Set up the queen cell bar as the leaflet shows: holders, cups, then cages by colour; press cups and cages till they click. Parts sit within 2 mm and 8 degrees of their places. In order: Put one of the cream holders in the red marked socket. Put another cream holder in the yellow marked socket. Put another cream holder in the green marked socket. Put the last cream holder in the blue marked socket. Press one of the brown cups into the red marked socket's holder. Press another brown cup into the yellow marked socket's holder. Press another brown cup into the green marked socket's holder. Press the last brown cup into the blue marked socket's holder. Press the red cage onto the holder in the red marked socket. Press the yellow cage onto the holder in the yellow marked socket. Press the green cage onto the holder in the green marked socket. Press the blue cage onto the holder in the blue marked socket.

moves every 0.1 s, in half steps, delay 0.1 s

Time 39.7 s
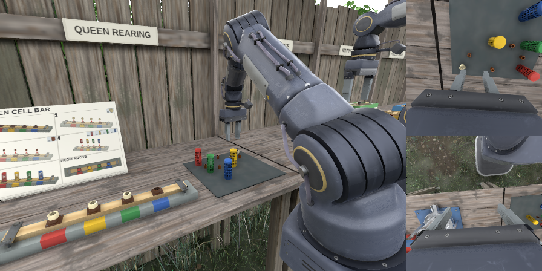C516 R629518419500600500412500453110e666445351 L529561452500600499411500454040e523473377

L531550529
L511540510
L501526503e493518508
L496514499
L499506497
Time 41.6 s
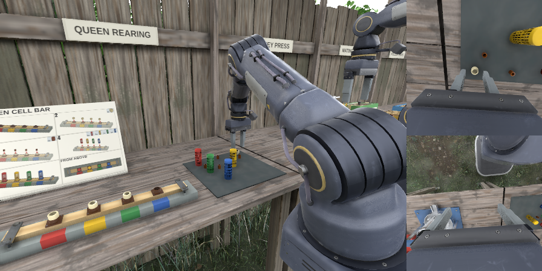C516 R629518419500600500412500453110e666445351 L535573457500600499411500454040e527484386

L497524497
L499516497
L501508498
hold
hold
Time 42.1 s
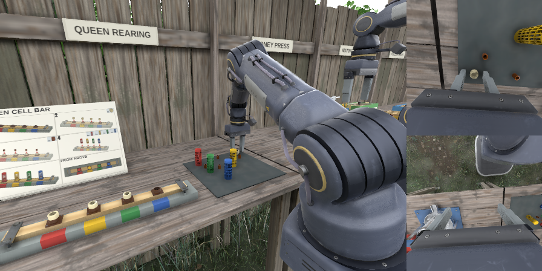C516 R629518419500600500412500453110e666445351 L534578457500600499411500454040e527486387

L499498497500500500476
hold
hold
hold
hold
hold
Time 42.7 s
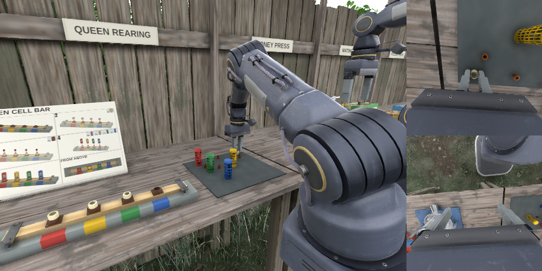C516 R629518419500600500412500453110e666445351 L534578457500600499411500454019e527486387

L501494498
L499478497
L496458494
L485436480
L472424463
L453434443
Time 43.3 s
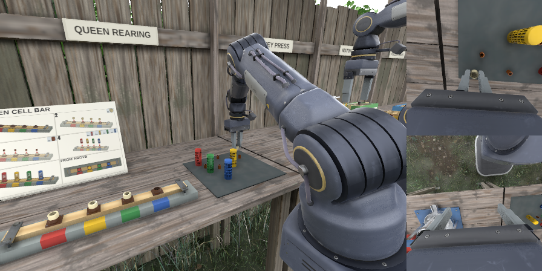C516 R629518419500600500412500453110e666445351 L533570456500600499411500454019e526481384

L439456428
L430472418500500500500
L431482414
L433486415
L432488417
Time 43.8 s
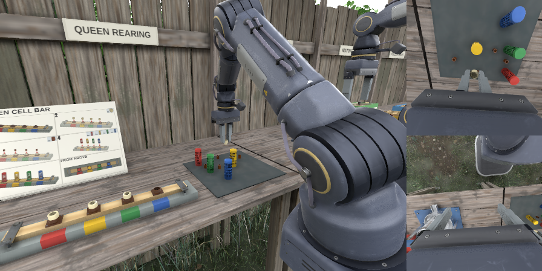C516 R629518419500600500412500453110e666445351 L517559437500600500411500454019e516466367

L431488416
L431488416
L431486416
L431486414
L431488414
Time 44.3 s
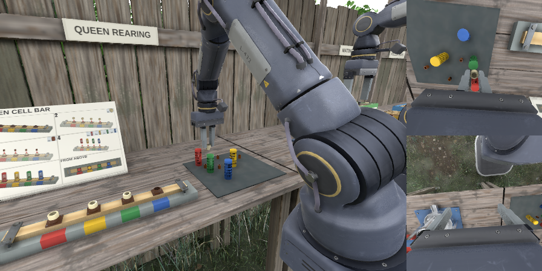C516 R629518419500600500412500453110e665445351 L498556415500600500411500454019e508457348

L431488416
L431486416
L432486417
L432488417
L431492416
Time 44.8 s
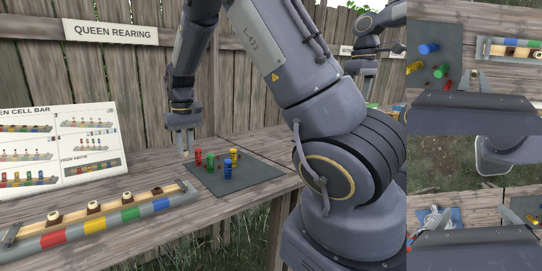C516 R629518419500600500412500453110e665445351 L479553392500600500411500454019e505453331

L436506420
L442524426
L460544449
L476552469
L490544486
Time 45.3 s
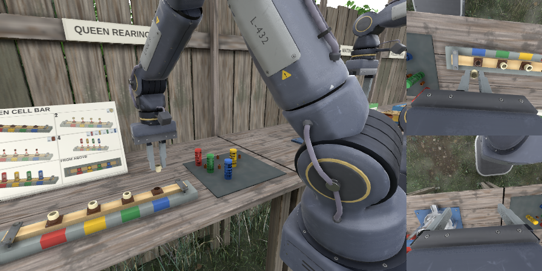C516 R629518419500600500412500453110e665445351 L462557373501600500411500454019e502453323

L496530494
L501518498
L503510499
L503506499
hold
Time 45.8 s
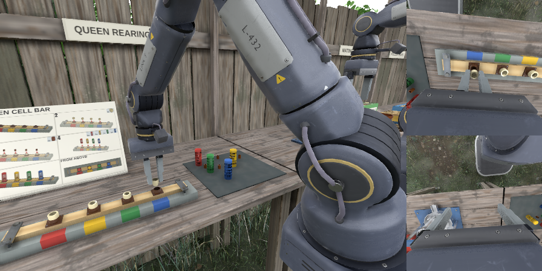C516 R628518419500600500412500453110e665445351 L461565371500600500411500454019e499456326

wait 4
L502498501
hold
L503500499
hold
L503498499
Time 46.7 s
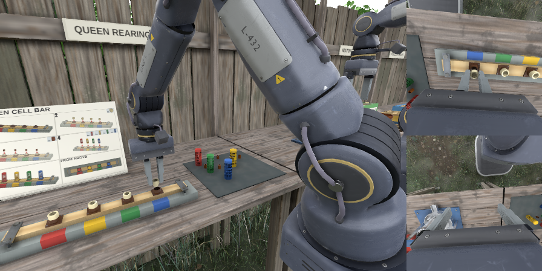C516 R629518419500600500412500453110e665445351 L461566371500600500411500454019e499456326

L503498499
L503502497
L506508494
L504510495
L501508498
L501508498
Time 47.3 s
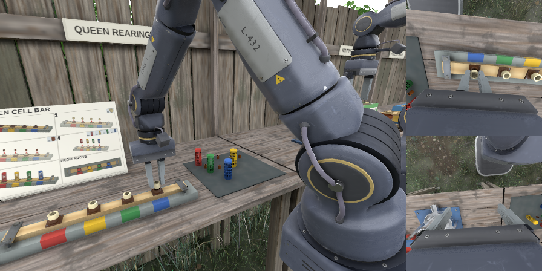C516 R629518419500600500412500453110e665445351 L462568371500600500411500454019e498456326

L503508499
L503508499
L503506499
hold
L503502499
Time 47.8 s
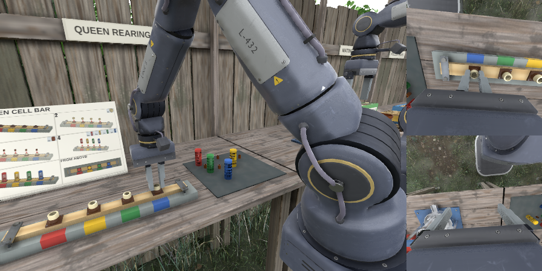C516 R629518419500600500412500453110e665445351 L462570371500600500411500454019e497457327

hold
hold
L501498498
hold
hold
hold
L503498499500500500509
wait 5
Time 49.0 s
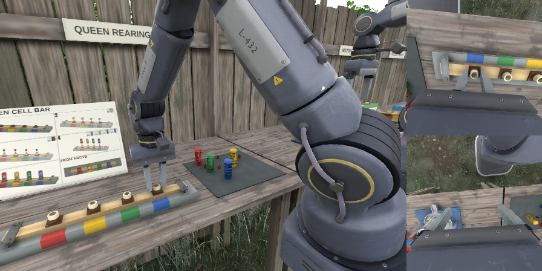C516 R629518419500600500412500453110e665445351 L462570370500600500411500454028e497457327

L500498500500500500504
L502484501
L505464504
L517446520502502501500
L531436542
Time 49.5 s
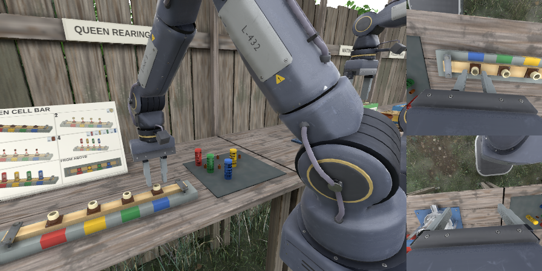C516 R628518419500600500412500453110e665445351 L462565372500600500411500454032e499456326

L546448566500504500500
L557468582500508500500
L562482588500508500500
L562488588500508500500
L563490590500510500500
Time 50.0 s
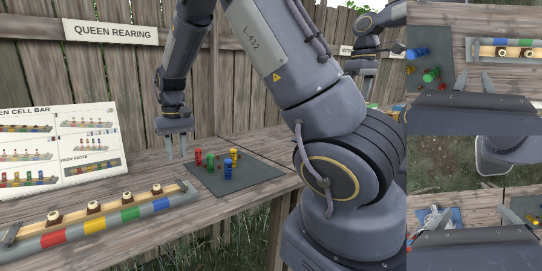C516 R629518419500600500412500453110e665445351 L476555392500600500409500459032e504453331

L563492590500510500500
L564496593500510500500
L564504588500510500500
L555530577502508501500
L543556562502506501500
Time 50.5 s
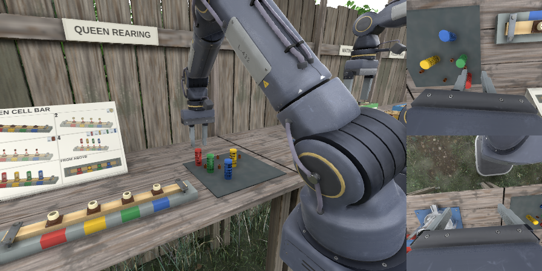C516 R629518419500600500412500453110e665445351 L493555416500600499405500468032e506458347

L524568535
L510568514
L501550498
L499530496
L501514498
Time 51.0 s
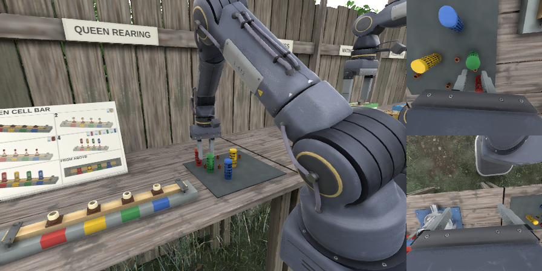C516 R629518419500600500412500453110e666445351 L497571423500600500405500469032e506466360

L501508498500502500500
hold
hold
hold
L497514501
L495528503
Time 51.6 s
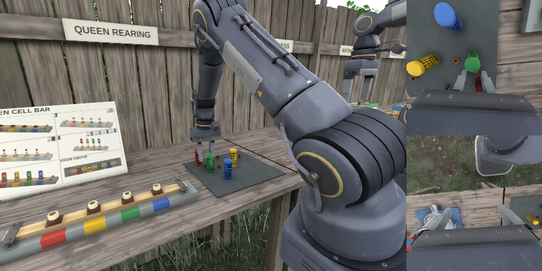C516 R629518419500600500412500453110e666445351 L497573423500600500405500470032e506467361

L495528503
L498520499
L501512498
L501506498
hold
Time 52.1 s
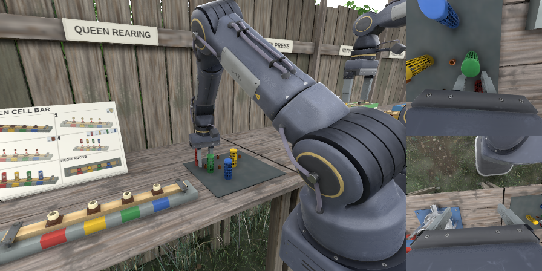C516 R629518419500600500412500453110e666445351 L497579424500600500405500470032e505470364

hold
L501498498500500500474
hold
hold
hold
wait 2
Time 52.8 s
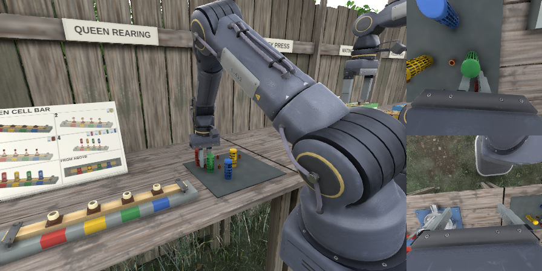C516 R629518419500600500412500453110e666445351 L497579424500600500405500470011e505471364

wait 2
L501496498
L501480498
L501458498
L501432498
L496410494500498500500
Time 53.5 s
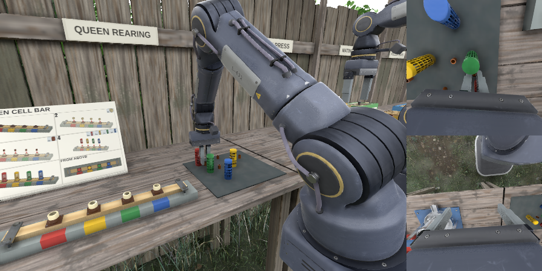C516 R629518419500600500412500453110e666445351 L496575424500600500405500470011e505469362

L479408481
L460420462500498500500
L441446443501496498500
L426468430
L419488425498496499500
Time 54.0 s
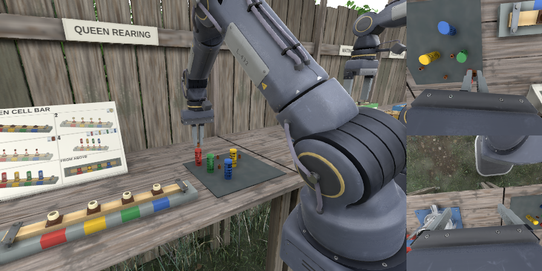C516 R629518419500600500412500453110e666445351 L486553415500600500405500468011e504458345

L421496426497494501500
L420498423499494502500
L423498426500496500500
L419498425500494500500
L421498426500494500500
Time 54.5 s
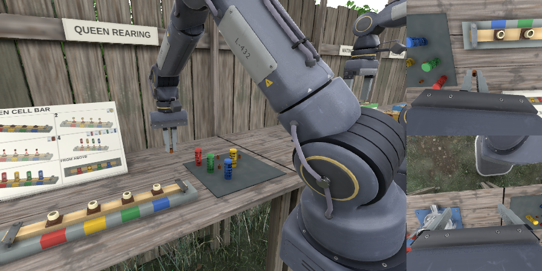C516 R629518419500600500412500453110e666445351 L466552396500600500407500464011e500457336

L420498423499494502500
L421498426499494502500
L420498423500494500500
L421498426500496500500
L421498426500496500500
